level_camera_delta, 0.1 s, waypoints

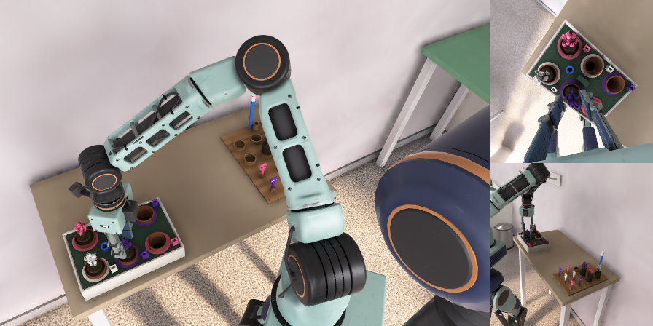R -223 897 483, 0 100 1, 11 -1 99, 42. Base. Camera 1018, 6 77 64, 100 -7 0

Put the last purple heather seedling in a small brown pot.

R505454505500500500506 B500500500
